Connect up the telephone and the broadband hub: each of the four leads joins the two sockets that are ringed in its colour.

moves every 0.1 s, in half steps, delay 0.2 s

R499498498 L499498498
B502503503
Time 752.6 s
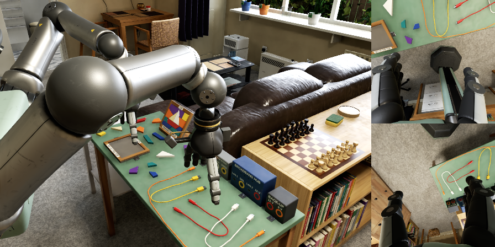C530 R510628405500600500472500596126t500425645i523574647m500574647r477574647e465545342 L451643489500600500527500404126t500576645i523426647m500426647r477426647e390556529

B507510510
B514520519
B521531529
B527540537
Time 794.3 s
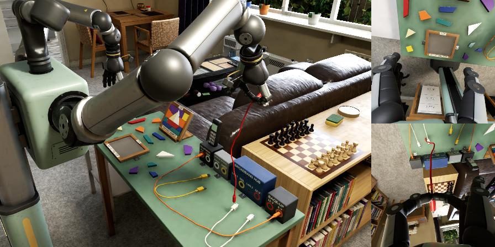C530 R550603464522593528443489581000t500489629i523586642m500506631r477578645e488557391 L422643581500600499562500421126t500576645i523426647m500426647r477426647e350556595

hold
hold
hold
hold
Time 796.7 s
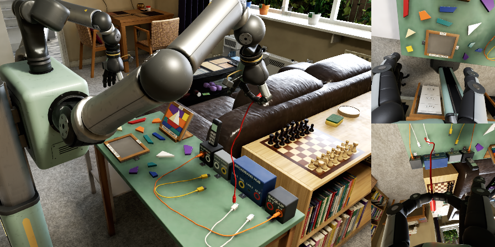C530 R550603464522593528443489581000t500489629i523586642m500506631r477578645e488557391 L422643581500600499562500421126t500576645i523426647m500426647r477426647e350556595

hold
hold
hold
hold
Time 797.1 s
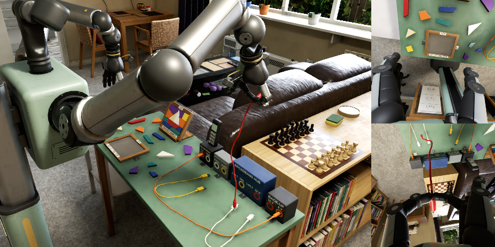C530 R550603464522593528443489581000t500489629i523586642m500506631r477578645e488557391 L422643581500600499562500421126t500576645i523426647m500426647r477426647e350556595

hold
hold
hold
hold
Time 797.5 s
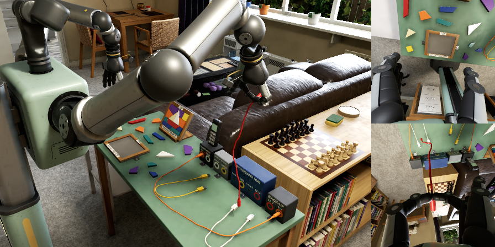C530 R550603464522593528443489581000t500489629i523586642m500506631r477578645e488557391 L422643581500600499562500421126t500576645i523426647m500426647r477426647e350556595

hold
hold
hold
hold
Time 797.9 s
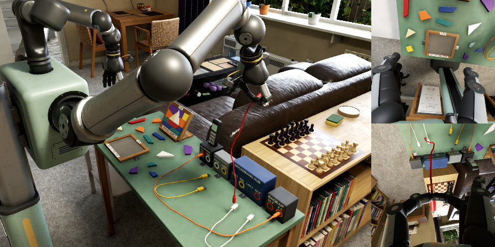C530 R550603464522593528443489581000t500489629i523586642m500506631r477578645e488557391 L422643581500600499562500421126t500576645i523426647m500426647r477426647e350556595

R483500516
R465502536
R446504557
R436508571e502486521
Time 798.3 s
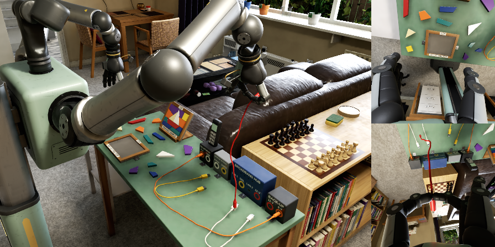C530 R548603466522593528443489581000t500489629i523586642m500506631r477578645e488557391 L422643581500600499562500421126t500576645i523426647m500426647r477426647e350556595

R435518567e503488520
R441532552e507500512
R459548526502500501500e518522497
R474562503e527544485
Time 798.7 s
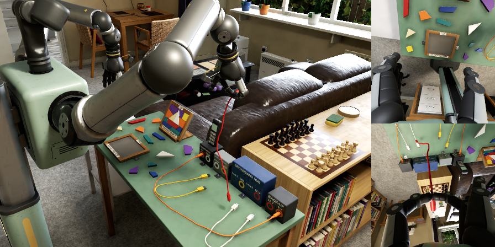C530 R535606481522594528443489581000t500489629i523586642m500506631r477578645e489554394 L421643582500600499562500421126t500576645i523426647m500426647r477426647e350556595

R484568485499500504500
R488570476496498507500
R491576466492498514500
R491584460486496521500
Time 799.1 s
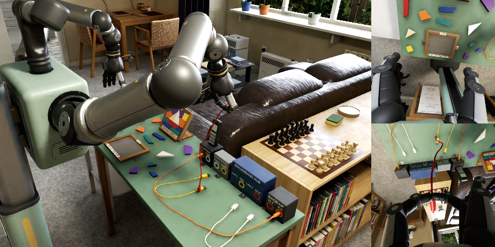C530 R530620481520594527443489582000t500489629i523586642m500506631r477578645e493561392 L422643581500600499562500421126t500576645i523426647m500426647r477426647e350556595

R494586457483496524500
R496586455485496523500e516520509
R504588457486496521500
R514588460486498519500
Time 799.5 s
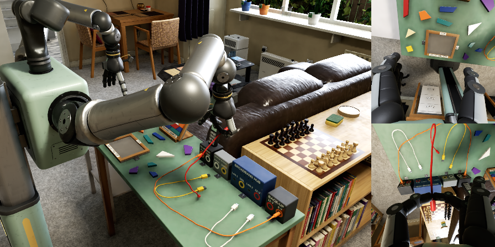C530 R529639472505598518443488581000t500489629i523586642m500506631r477578645e497569391 L422643581500600499562500421126t500576645i523426647m500426647r477426647e350556595

R524586465490498512500
R536584469496500505500
R546582471e520542504
R551578475e523552507
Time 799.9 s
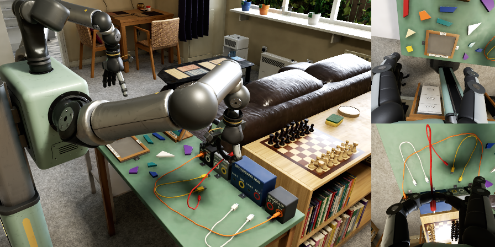C530 R533658464493599509443488581000t500489629i523586642m500506631r477578645e501574393 L422643581500600499562500421126t500576645i523426647m500426647r477426647e350556595

R554578478e524554511
R556578479e524552517
R556576479e523550521
R554578478e521546523
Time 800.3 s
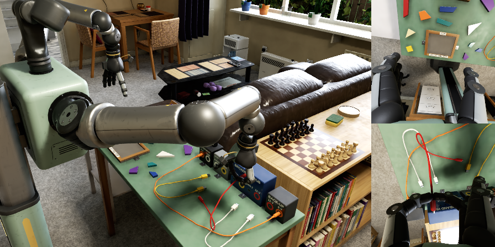C530 R545676459492599510443488581000t500489629i523586642m500506631r477578645e506585395 L422643581500600499562500421126t500576645i523426647m500426647r477426647e350556595

R552578479e522544533
R549574483496500499500e523544542
R534562491484500498500e526532562
R518548501472498496500
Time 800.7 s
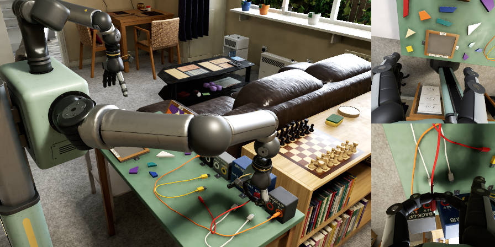C530 R557694454492599509443488581000t500489629i523586642m500506631r477578645e510595400 L422643581500600499562500421126t500576645i523426647m500426647r477426647e350556595

R510536507470498496500
R509526511476500497500
R515522513486500498500
R519520514
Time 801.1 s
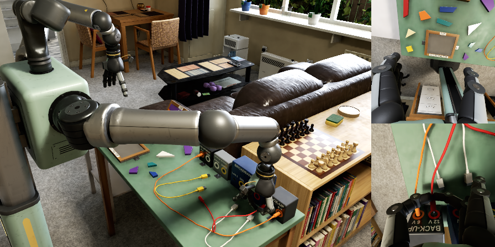C530 R562705454494599491442504582000t500489629i523586642m500506631r477578645e516600415 L422643581500600499562500421126t500576645i523426647m500426647r477426647e350556595

R514512510
hold
R500498500
hold
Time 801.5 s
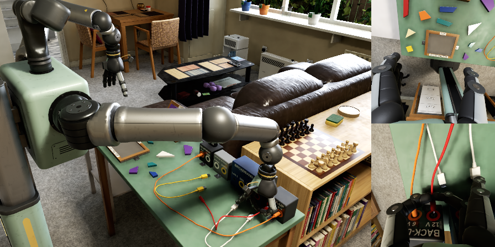C530 R566709457494599487442507581000t500489629i523586642m500506631r477578645e517603425 L422643581500600499562500421126t500576645i523426647m500426647r477426647e349556595

hold
hold
hold
R498496499498502501500
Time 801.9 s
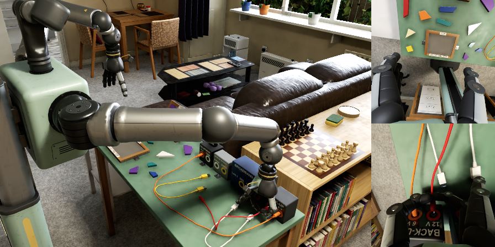C530 R566709457494599487442507581000t500489629i523586642m500506631r477578645e517603425 L422643581500600499562500421126t500576645i523426647m500426647r477426647e349556595

R500496500496502505500
R499496502496502507500
R500498500496502505500
R502498501497502503500
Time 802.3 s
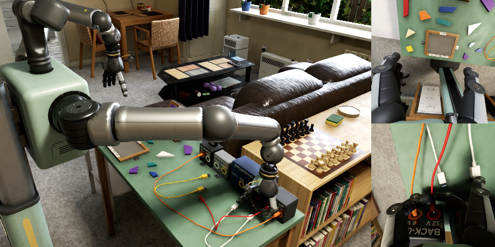C530 R566708457492599485443507582000t500489629i523586642m500506631r477578645e518603428 L422643581500600499562500421126t500576645i523426647m500426647r477426647e349556595

R502496501
R505496504
R507498506500500500500
R507498506503500497500
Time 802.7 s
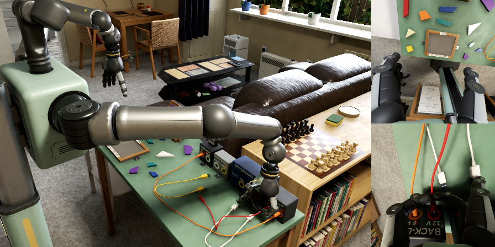C530 R566708457490598484443507582000t500489629i523586642m500506631r477578645e518604432 L421643581500600499562500421126t500576645i523426647m500426647r477426647e349556595

R509496507506498493500
R507494506507498491500
R506492508507498490500
R506494508507498490500
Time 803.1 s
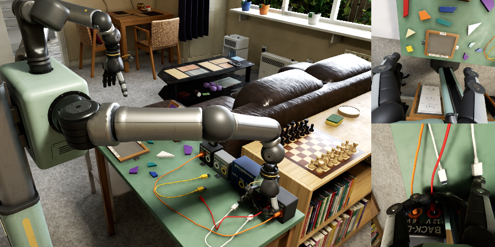C530 R568709457495599487442507581000t500489629i523586642m500506631r477578645e518604428 L422643581500600499562500421126t500576645i523426647m500426647r477426647e350556595

R506494508507498491500
R505492510506498493500
hold
hold
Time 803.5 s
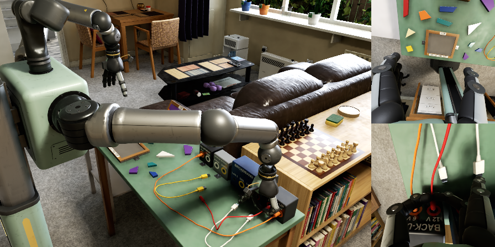C530 R568709458501600491441507581000t500489629i523586642m500506631r477578645e517603422 L421643581500600499562500421126t500576645i523426647m500426647r477426647e350556595

hold
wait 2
R507492510
R509492513
R510492515
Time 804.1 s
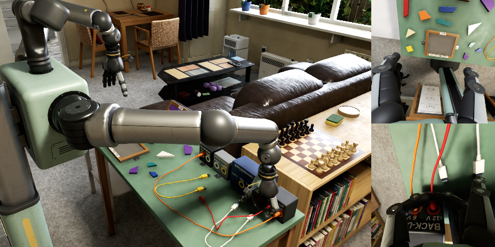C530 R568708458502600492441507581000t500489629i523586642m500506631r477578645e517602420 L422643581500600499562500421126t500576645i523426647m500426647r477426647e350556595

R510490515
R512490516
R514490517
R514490517
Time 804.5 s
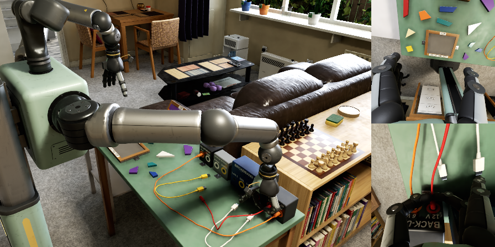C530 R569708458502600492441507580000t500489629i523586642m500506631r477578645e517603422 L422643581500600499562500421126t500576645i523426647m500426647r477426647e350556595

hold
R514490517
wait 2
R509492511
R502494507
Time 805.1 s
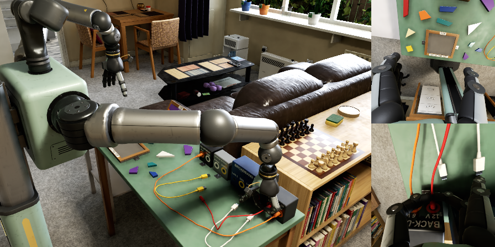C530 R569708459502600493441507580000t500489629i523586642m500506631r477578645e517603422 L421643581500600499562500421126t500576645i523426647m500426647r477426647e350556595

R498494501
R494496498
R494496498
hold
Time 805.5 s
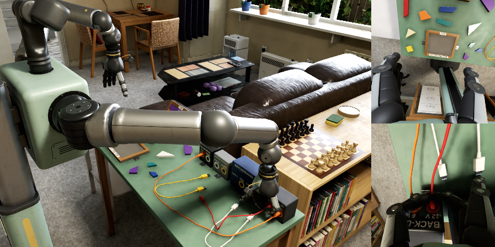C530 R569708459503600493441507580000t500489629i523586642m500506631r477578645e517603420 L422643581500600499562500421126t500576645i523426647m500426647r477426647e350556595

hold
Rt500508494i500504497m500487491r500502499
Rt500503497i500508494m500496495r500508496
Rt500496499i500514489m500506498r500516492
Rt500494500i500513490m500509500r500521486
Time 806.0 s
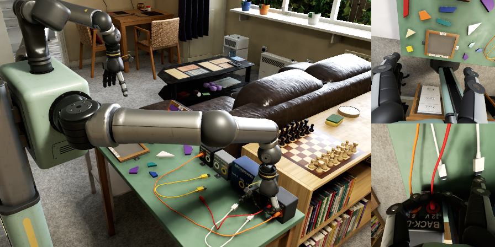C530 R569708459502600493441507580000t500489629i523586642m500506631r477578645e517602420 L422643581500600499562500421126t500576645i523426647m500426647r477426647e349556595

Rt500493500m500510500r500519486
Rt500496500m500506501r500510492
Rt500498500i500505496
Ri500504497
